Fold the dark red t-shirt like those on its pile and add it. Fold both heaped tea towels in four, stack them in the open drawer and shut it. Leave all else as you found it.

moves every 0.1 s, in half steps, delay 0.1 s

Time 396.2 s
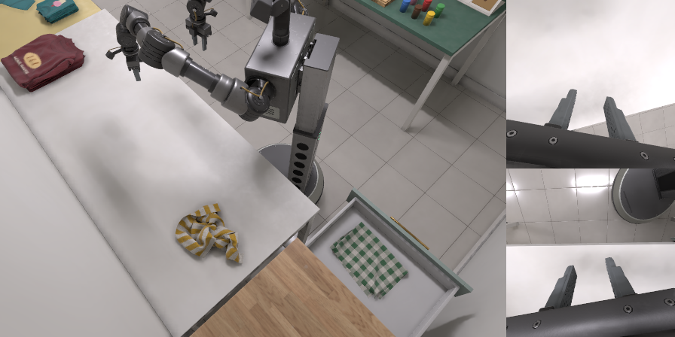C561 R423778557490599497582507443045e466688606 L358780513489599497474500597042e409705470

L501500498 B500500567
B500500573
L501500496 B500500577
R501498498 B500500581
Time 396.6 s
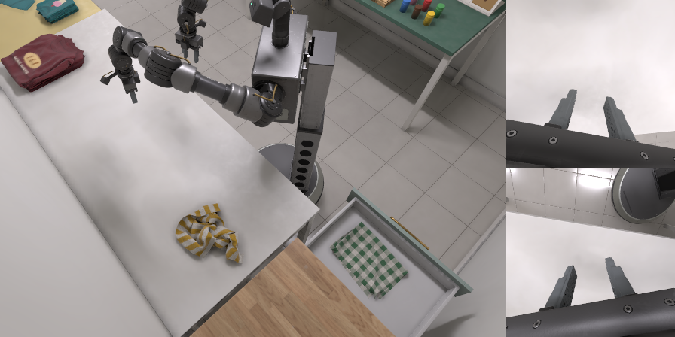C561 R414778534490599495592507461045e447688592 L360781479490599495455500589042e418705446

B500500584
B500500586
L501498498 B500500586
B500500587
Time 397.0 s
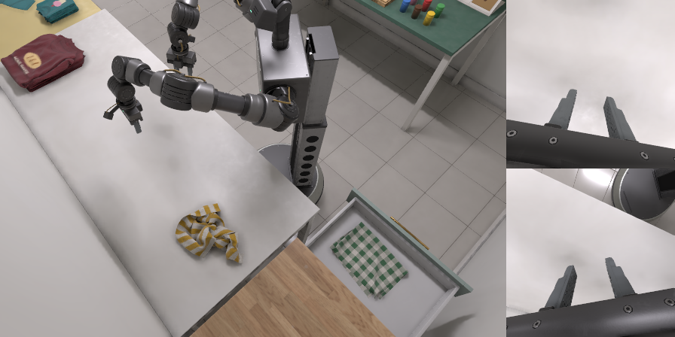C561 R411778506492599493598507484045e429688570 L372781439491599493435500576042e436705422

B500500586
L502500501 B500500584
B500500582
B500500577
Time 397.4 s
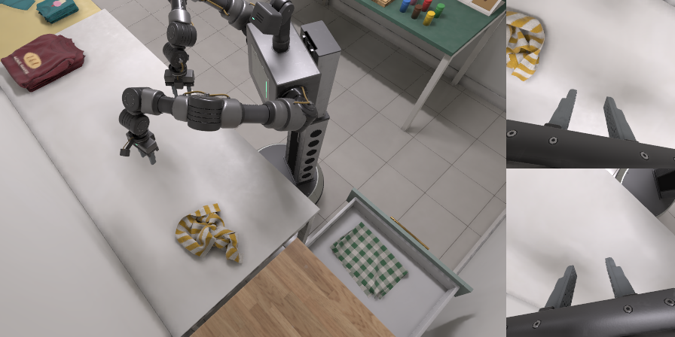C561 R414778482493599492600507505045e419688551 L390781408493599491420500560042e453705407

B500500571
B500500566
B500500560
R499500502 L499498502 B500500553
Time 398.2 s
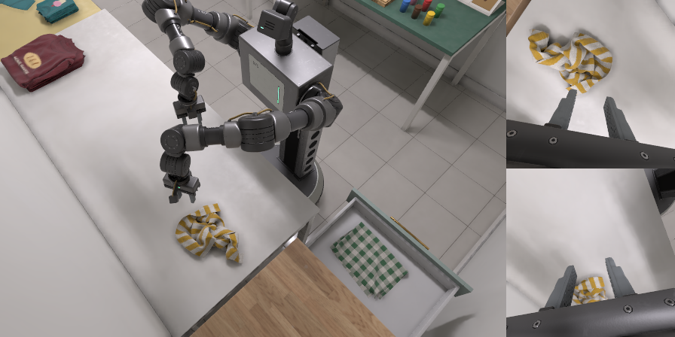C561 R428778446496599490592507538045e410688510 L429781368496599490405499531042e493705387

B500500510
L497498503
R499500502
hold
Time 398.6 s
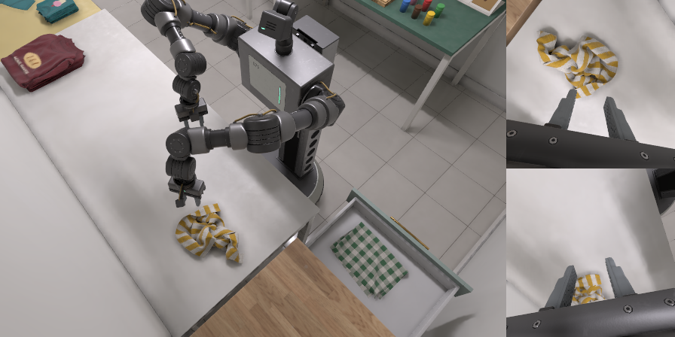C561 R429778444497599490592507540045e409688508 L431780367496599490404499529042e495705387

R499500502
hold
hold
L523510501504502506500
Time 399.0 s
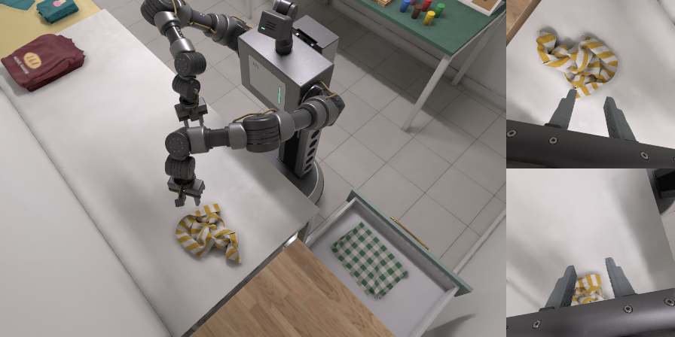C561 R429778445497599490592507540045e409688508 L431780367496599489404500529042e495705387

L546520503510504514497
L567528501516504522500
L575532502518506527500
L578542507520506530500
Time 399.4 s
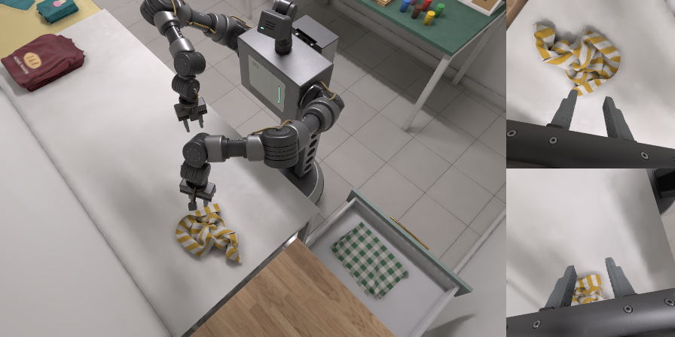C561 R429778445497599490592507540045e409688508 L442785367484599498406485531039e515708370

L575550515521506532496
L572558518522508535500
L568562519522508535500
L559568518522508535500e632590460
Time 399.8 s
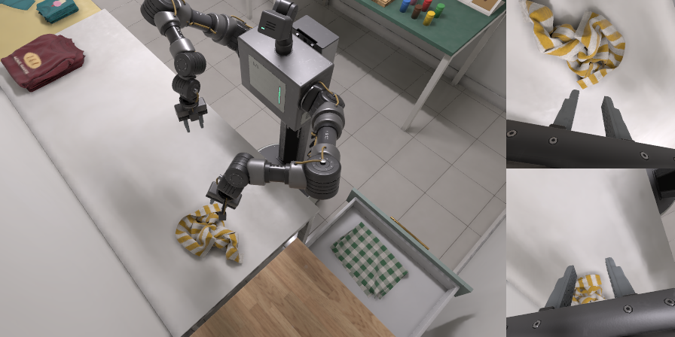C561 R429778445497599490592507540045e409688508 L455795370465593511413463532035e537718358

L549572517520508534496e618590474
L535578516518508534500e598592485
L525580515516506533500e580590493
L516580510513506530500
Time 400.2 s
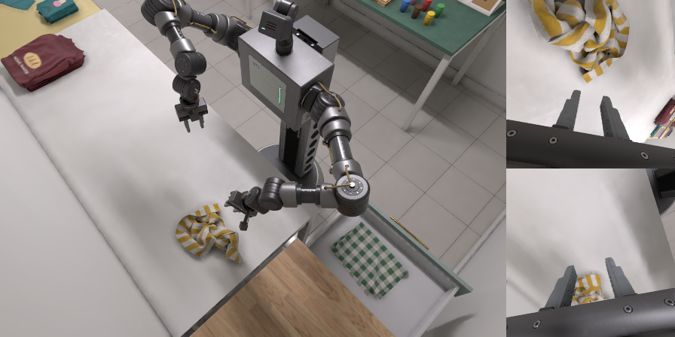C561 R429778445497599490592507540045e409688508 L464811373443578526427438529031e564740351

L509578505511504529500
L493576508508504526500
L479574512508504522497
L465570518506504519500
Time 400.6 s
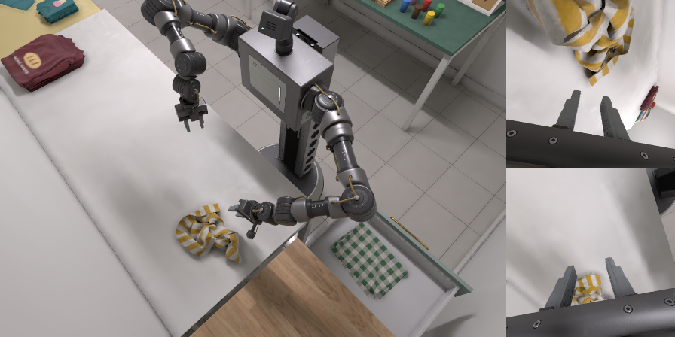C561 R429778445496599490592507540045e409688508 L464826375432565533440424526031e568754351

L459564520505502516500
L460554518502500511500
L466542514501500509500e462532500
L478526508
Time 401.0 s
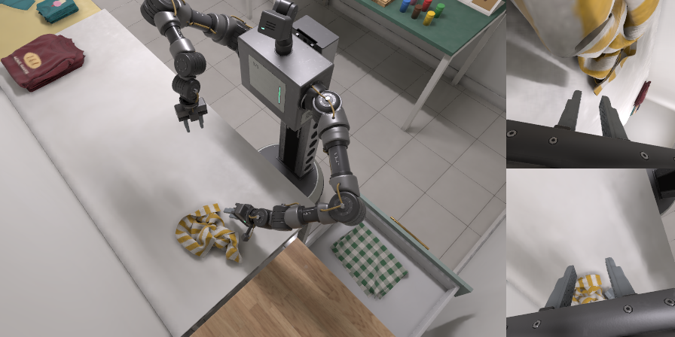C561 R429778445497599490592507540045e409688508 L456837378427558535447419525028e561763351

hold
hold
hold
L494498504
L487500506
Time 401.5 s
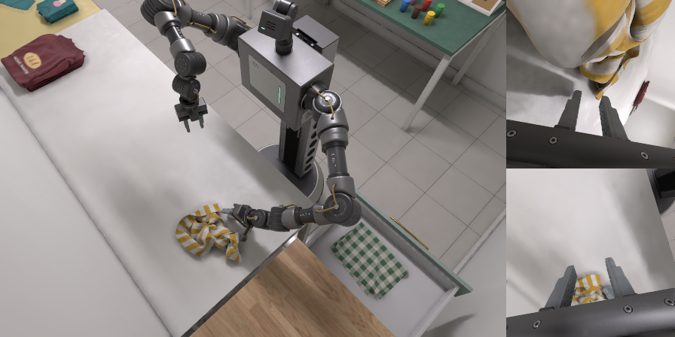C561 R429778445497599490592507540045e409688508 L455839379426558535448418525028e559764351

L479500512
L475500513
L471500516
L474500514
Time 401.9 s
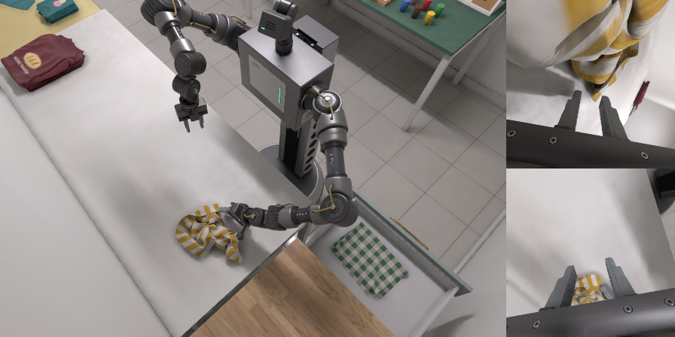C561 R429778445497599490592507540045e409688508 L451839381426558535448418525028e555765351

L477500513
L483500507
L490500505
hold
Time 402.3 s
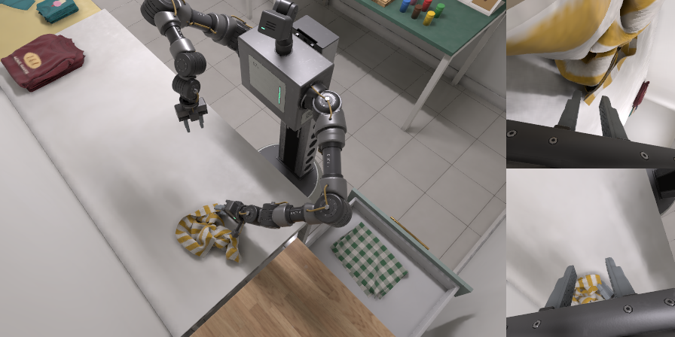C561 R429778445497599490592507540045e409688508 L447839383426558535448418525028e552766351

hold
L502500501500500500492
hold
L500500500
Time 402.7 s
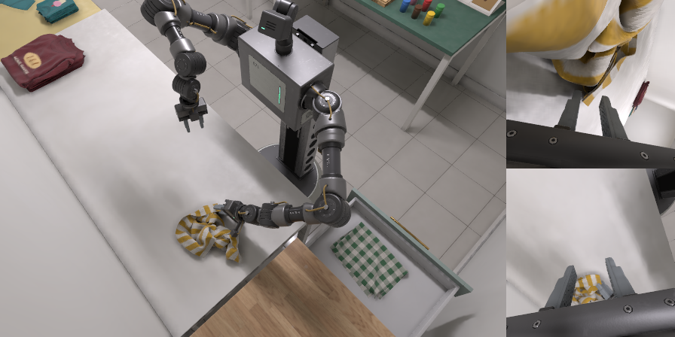C561 R429778445497599490592507540045e409688508 L447839383426558535448418525020e552766351

hold
L500500500500500500492
hold
L500500500500500500496
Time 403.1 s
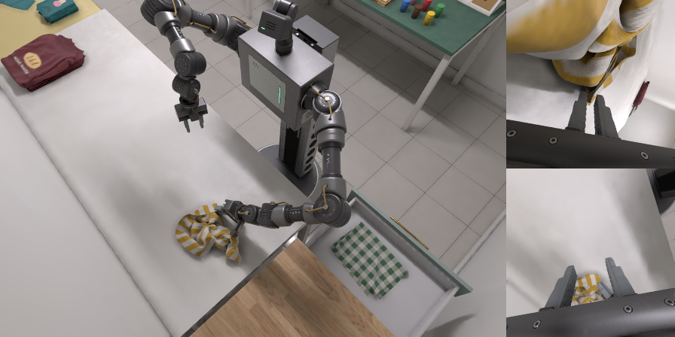C561 R429778445497599490592507540045e409688508 L447839383426558535448418525012e552766351

hold
L500498500500500500493
hold
hold
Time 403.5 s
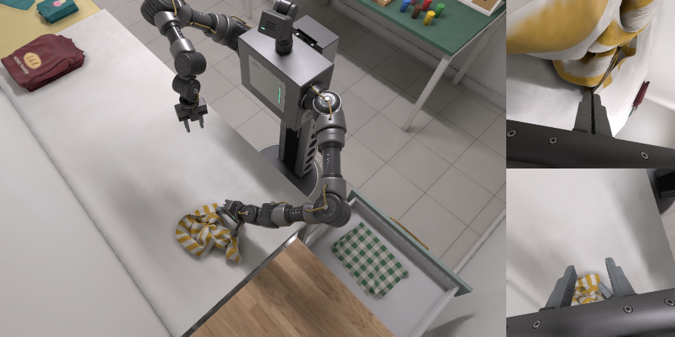C561 R429778445497599490592507540045e409688508 L447839383426558535448418525002e552766351

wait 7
R495498509497498497500 L499480496
R490496516494496494500 L497458491501500503500
R486494523490496492500 L496442488
R483494524488496492500 L495438490501502503500e512462496
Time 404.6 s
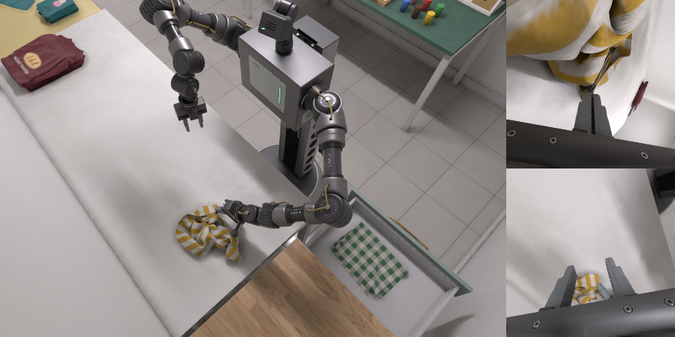C561 R428778446499599488591506541045e407689511 L447835382426557535448418524002e553764351

R483494524488494492500 L496436488
R484494522488494492503 L496434486
R485494520488494492500 L498432489502500501500
R486494523489494490500 L497428491
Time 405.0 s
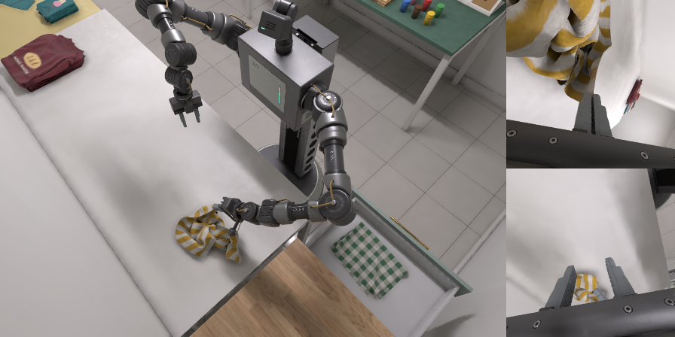C561 R424776451505598479590505544045e399692525 L446821379425556536450417524002e556755350

R486494523487494489500 L498424493
R488494523486494491500 L497422495499500502500
R489494521486494491500 L498420499e515460501
R489494520486494491500 L499418502499498502500e509456503
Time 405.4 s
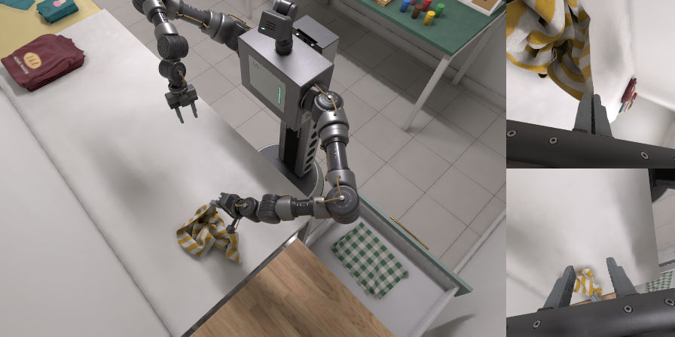C561 R422775456512595470588503547048e393697536 L445806378425555536450417524002e558748350

R489492520486496491500 L501414503499496502500
R491492520484494492503 L503412505499494502500
R491494520484494492500 L502410507499492502500
R492492518484494492500 L501408509499490502500
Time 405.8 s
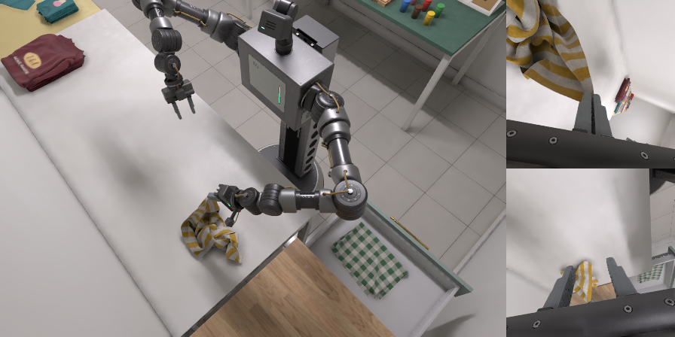C561 R420774459519590461586503550048e389703548 L445789379423555533450416523002e562740351

R492492518484494492500 L501408509501488503500e514456509
R492492518481494494500 L501406509501488504500
R492492518483496494500e493532559 L502404511501486504500
R492492518483496494500e496528556 L502404513501486504500
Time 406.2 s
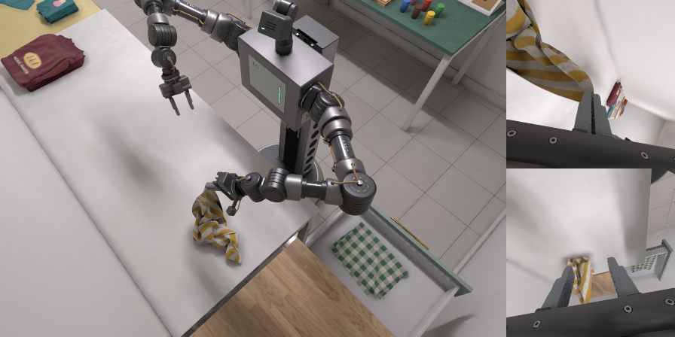C561 R418773463524585453585505553051e387708557 L446773380420553528450415519002e564733352

R492492516483494494500 L502404513501486504500
R495492515483494494500 L502406513500486506500
R495492515483496494500 L502404513500486506500
R495492515483496494500 L502404513502488507500e505450516
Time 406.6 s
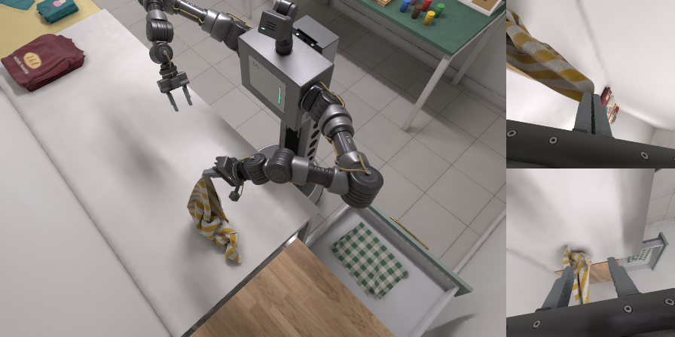C561 R417771466530577443583509555051e386716570 L446752383415550519452413513002e566723355

R493492515485496495500 L503406516502488507500
R494492513485496495503 L502408518500488506500
R496494511485496495500 L502410518500490506500
R496494511485496495500 L502410518502490507500
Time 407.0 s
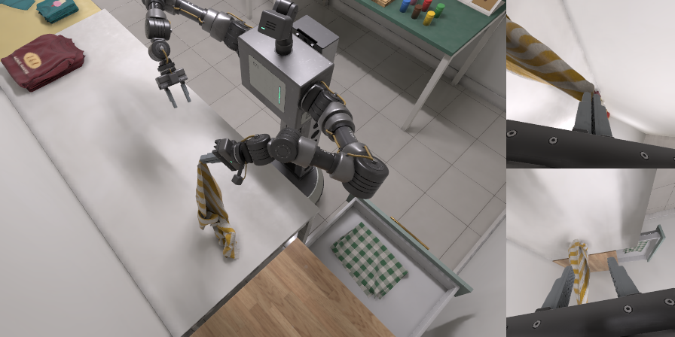C561 R416769469534569436582512556051e387722578 L447733386412546512455411509002e566713359

R494494511487496496500 L502412520502490507500
R494494511487496496500 L503412522500490506500e497448527
R497492509487496496500 L503414522500490506500e497448528
R497494509487498496500 L504418525502490507500e499452529
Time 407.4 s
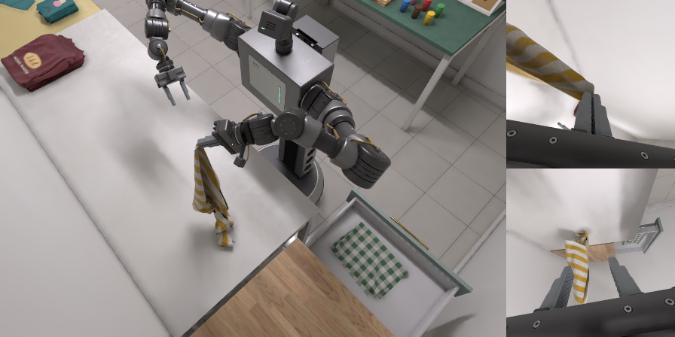C561 R415768471538562431581515557054e388728584 L447716390410542507458409505002e565704363

R497494509489498496500 L502420524502490507500e495456526
R497494509489498496500 L502422524501492509500e495456528
R497494508490498499500 L503424522499492508500
R497496508490498499500 L505430523502492507500
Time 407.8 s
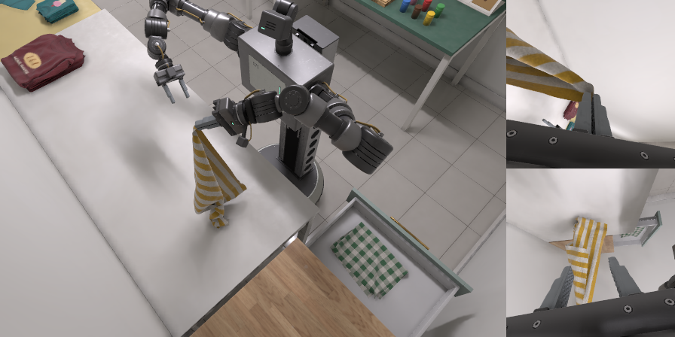C561 R414767473540555426580518557054e389732589 L448700395407538501462407502002e564695369

R498496506490498499500 L504430525502492507500
R496494505491498497500 L502434524502492507500
R498494506491498497500 L502436524500494506500
R498494506492498497500 L503440522500494506500
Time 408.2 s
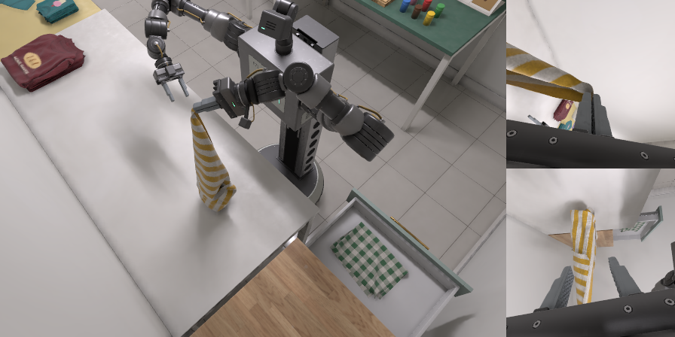C561 R413766474542549424580521557054e390735592 L449687399406534497466406499002e563688374

R499496504492498497500 L504444520500494506500
R499496502494500500500 L504450518502494507500e501472530
R499498502496500499500 L502466513
R500498500498500499500
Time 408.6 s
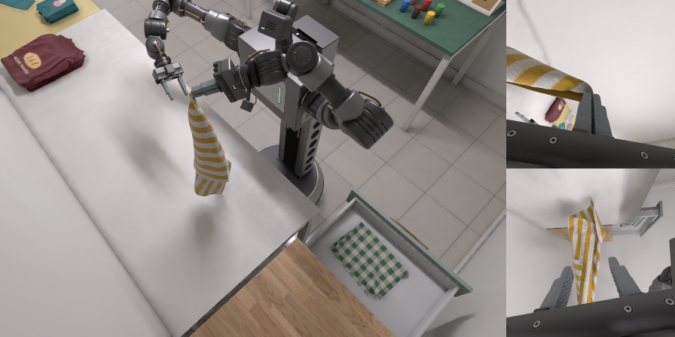C561 R413765475543545422579522557054e391737594 L449677403405531494470405498002e562683379

R500500500
hold
hold
hold
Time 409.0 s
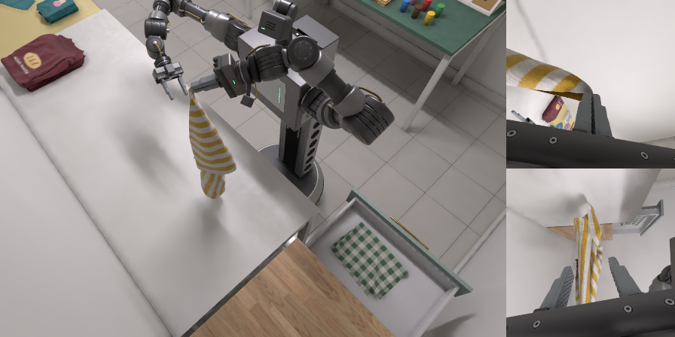C561 R413765475543545421579523556054e391737594 L449675403405530493470405497002e563682380

hold
hold
hold
hold
